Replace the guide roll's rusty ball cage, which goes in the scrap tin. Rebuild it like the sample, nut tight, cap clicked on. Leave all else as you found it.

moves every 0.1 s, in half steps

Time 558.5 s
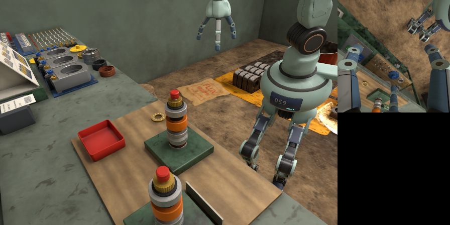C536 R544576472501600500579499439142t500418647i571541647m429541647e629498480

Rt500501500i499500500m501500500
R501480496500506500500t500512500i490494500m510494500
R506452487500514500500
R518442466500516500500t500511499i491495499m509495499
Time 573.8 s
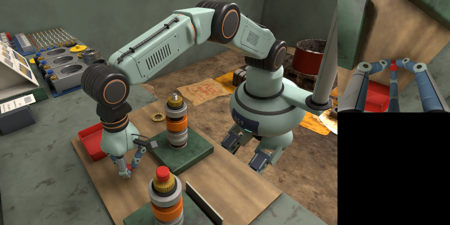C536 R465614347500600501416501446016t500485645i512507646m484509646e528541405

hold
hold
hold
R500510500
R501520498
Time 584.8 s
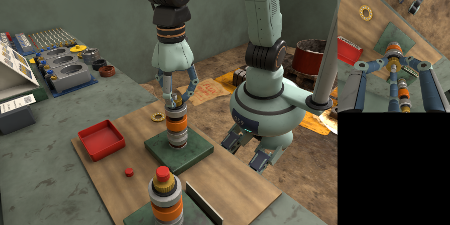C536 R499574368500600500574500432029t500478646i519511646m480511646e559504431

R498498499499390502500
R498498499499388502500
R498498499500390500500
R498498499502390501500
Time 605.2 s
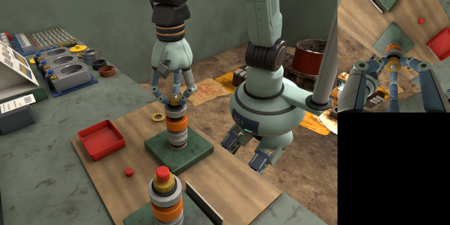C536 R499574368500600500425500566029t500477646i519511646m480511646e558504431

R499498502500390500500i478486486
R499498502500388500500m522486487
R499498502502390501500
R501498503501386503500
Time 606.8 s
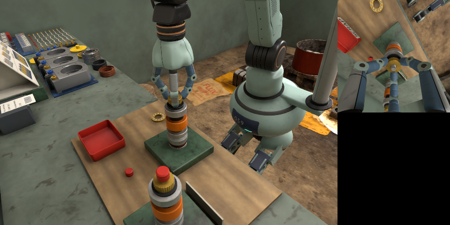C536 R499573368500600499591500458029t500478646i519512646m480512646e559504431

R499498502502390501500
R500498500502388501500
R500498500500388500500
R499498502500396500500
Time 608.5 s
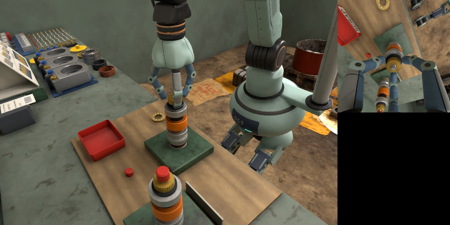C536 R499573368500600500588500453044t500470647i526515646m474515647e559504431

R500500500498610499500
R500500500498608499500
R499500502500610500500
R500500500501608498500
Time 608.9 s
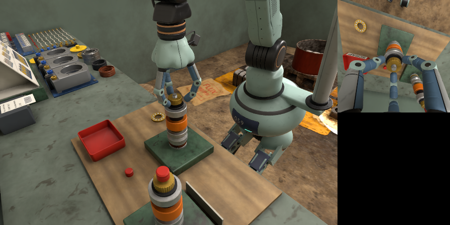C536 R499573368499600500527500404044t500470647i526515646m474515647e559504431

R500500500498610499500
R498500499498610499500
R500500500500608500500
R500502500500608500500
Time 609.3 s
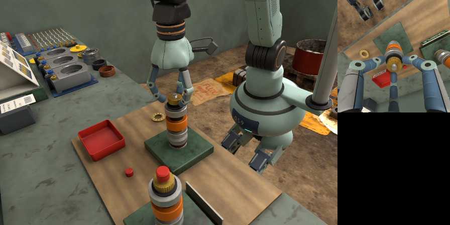C536 R499573368500600500457500410044t500470647i526515646m474515647e559504431

R500500500498608499500
R500498500498610499500
R500500500500610500500
R500500500500608500500
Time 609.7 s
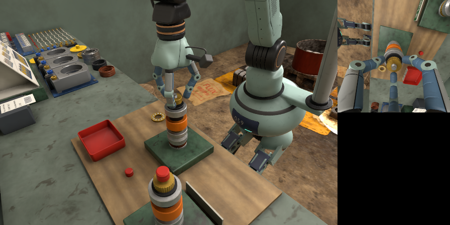C536 R499573368500600500405500470044t500470647i526515646m474515647e559504431

R500500500498608499500
R500500500498610499500
R500500500500610500500
R500500500500608500500
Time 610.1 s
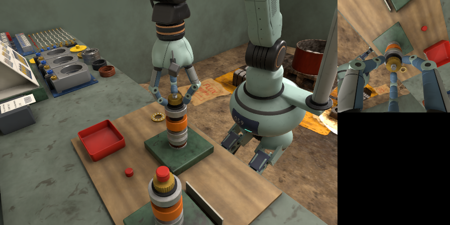C536 R499573368500600500412500547044t500470647i526515646m474515647e558504431

R500500500500610500500
R500500500500610500500
R500500500498608499500
R500500500497608501500
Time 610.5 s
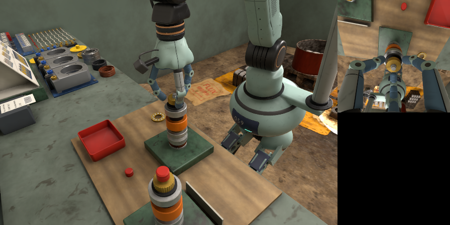C536 R499573368501600500474500597044t500470647i526515646m474515647e558504431

R500500500500610500500
R500500500500602500500
R500500500500564500500
R500500500500524500500
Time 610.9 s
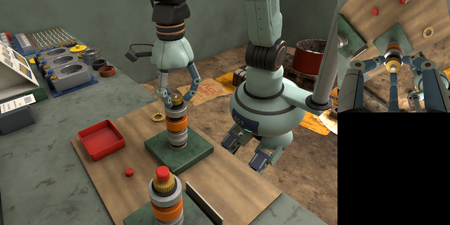C536 R499573368500600500547500588044t500470647i526515646m474515647e559504431

R500500500
hold
R500500500500498500500t500506500i496498500m504498500
R500500500500494500500
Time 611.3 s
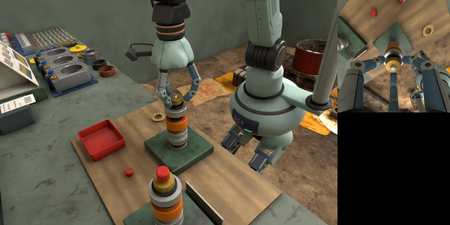C536 R499573368500600500551500586043t500471647i526515646m474514647e559504431

R500500500500488500500t500506500i496498500m504498500
R500500500500482500500t500506500i496498500m504498500
R500500500500480500500t500501500i496498500m504498500
R500500500500480500500i496498500m501500500
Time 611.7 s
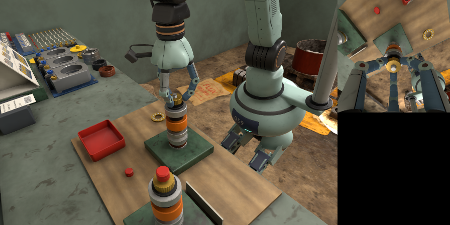C536 R499573368500600500541500591033t500476648i521512647m478513647e559504431

R502500501500476500500t500504499i499499500m502499499
R502500501500464500500t500512496i491494496m511494495
R500500500500448500500t500518493i484490491m518490491
R500500500500424500500t500518492i482488490m519490491
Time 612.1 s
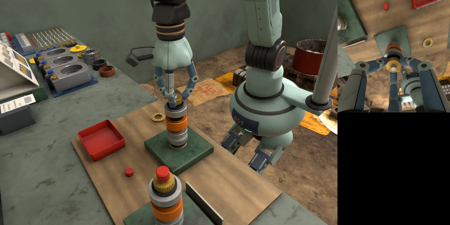C536 R499573368500600500514500599030t500477647i519512646m479512646e559504431

R499498502502400501500t500518492i482488490m519489490
R501498503502392501500t500518491i481487489m520489489
R501498503500388500500t500520490i479486487m522488488
R499496502500388500500t500521490i478485487m523487487
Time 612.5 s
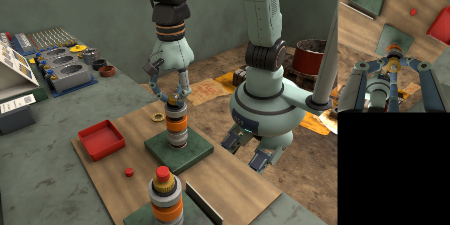C536 R499573368500600500440500580029t500478647i519512646m480511646e559504431

R499496502502390501500i478485486
R499496502502390501500
R499496502500388500500
R499496502500388500500
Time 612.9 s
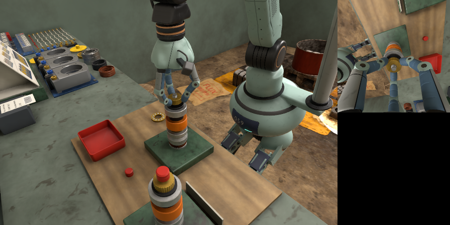C536 R499573368501600500400500510029t500478647i519512646m480511646e558504430

R499496502499390502500
R499496502499388502500
R499496502502390501500
R499496502502388501500
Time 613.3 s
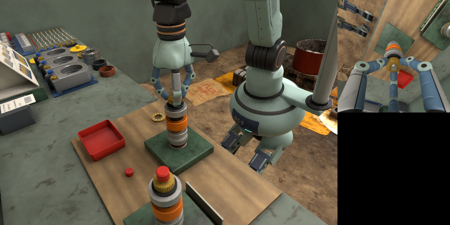C536 R499573368500600500426500433029t500478647i519512646m480512646e559504431

R499496502500390500500
R499496502500388500500
R497496501502388501500
R497496501501388503500i478484486
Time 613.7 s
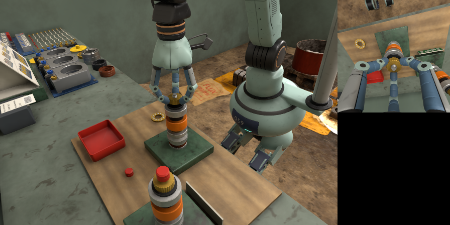C536 R499573368500600500500500400029t500478647i519512646m480512646e559504431

R500494500499390502500
R500494500500386500500
R500496500500388500500
R500494500500388500500
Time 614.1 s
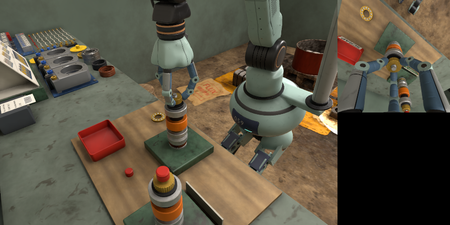C536 R499573368500600500566500425029t500478647i519512646m480512646e559504431

R500494500502386501500
R500500500502390501500
R500500500500388500500
R499500502500390500500
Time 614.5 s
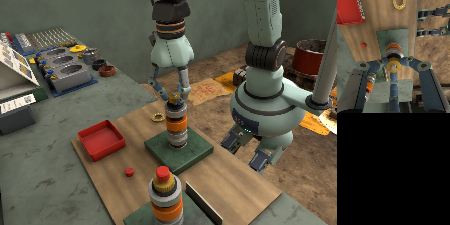C536 R499572368500600500600500499029t500478647i519512646m480512646e559504431

R500500500500398500500
R500500500500436500500
R500498500500474500500
hold
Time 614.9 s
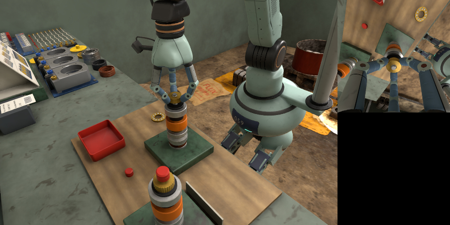C536 R499572368501600500583500556029t500478647i519512646m480512646e559504431

Ri479484486m522485487
R500494500
R502464501
R499434502500502500500
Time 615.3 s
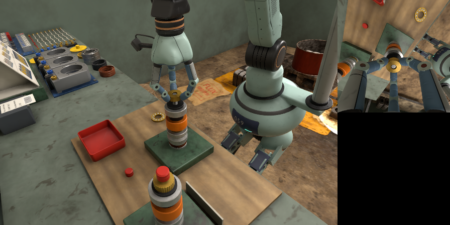C536 R499569368501600500583500556029t500478647i519511646m480511646e559504431

R494430504499508502500
R488448511500516500500
R481480519500526500500
R475516523500534500500
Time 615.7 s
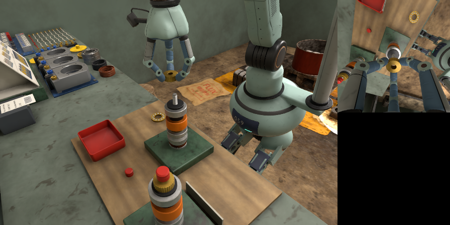C536 R497558370500600500589500546029t500478647i519511646m480511646e558504431

R473536525500538500500
R473544525500538500500
R472546526500536500500
R472546526500536500500
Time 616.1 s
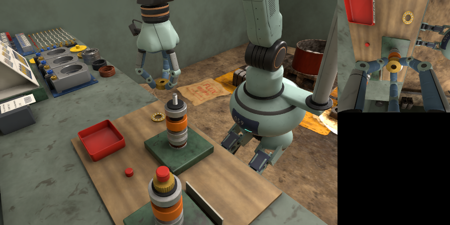C536 R492566375500600499597500523029t500478647i519511646m480511646e557505432

R470546526500538500500
R471546524500538500500
R473546525500538500500
R474546527500538500500
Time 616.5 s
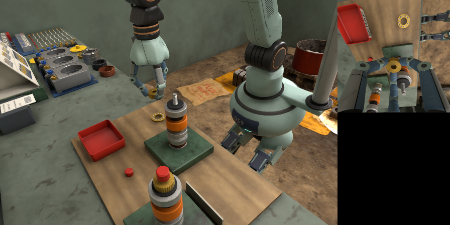C536 R485577381501600499600499491029t500478647i519511646m480511646e554506433

R472546526499536502500
R472546526501536503500
R473544525502536501500
R473546525500538500500i480483486
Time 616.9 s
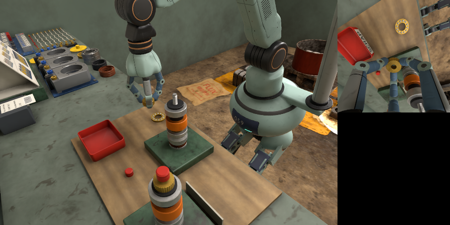C536 R479588387500600500593500464029t500478647i519511646m480511646e550507433

R473546525500538500500
R472546526500536500500
R472546526500538500500
R473546525500538500500
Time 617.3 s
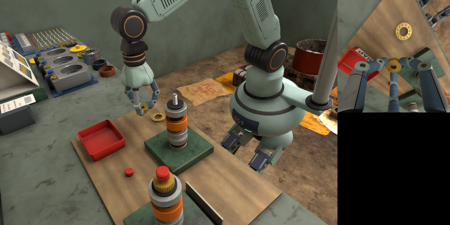C536 R473598392500600500579500439029t500478647i519511646m480511646e546510432

R473548525499536502500
R475550523499536502500
R483556518500532500500
R491554508500524500500
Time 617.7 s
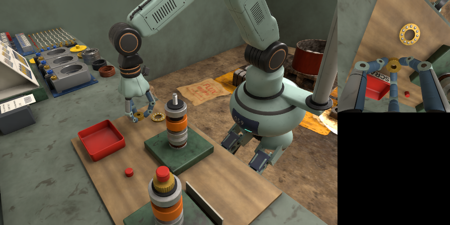C536 R468607397500600500563500422029t500478647i519511646m480511646e540513432

R497536501
hold
hold
hold
